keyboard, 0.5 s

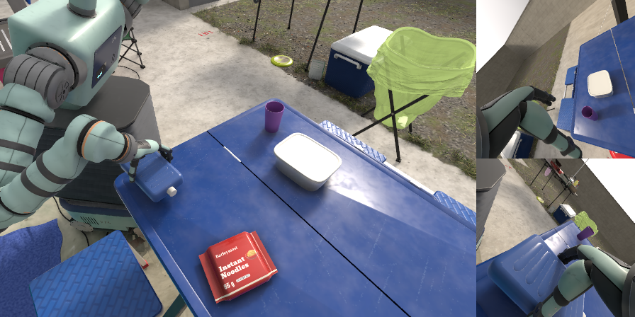R -209 516 431, 0 100 0, 68 0 73, 81, tips 14 -19 100, 18 80 105, 3 81 106. L -4 194 679, 0 100 0, -100 0 9, 81, tips 13 10 103, 18 -89 104, 3 -90 105. Camera 1250, 1 74 67, 100 -2 0

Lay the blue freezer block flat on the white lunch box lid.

R> d102 r38 w16 e1 x9 index -1 -1 -1 middle 0 -3 0
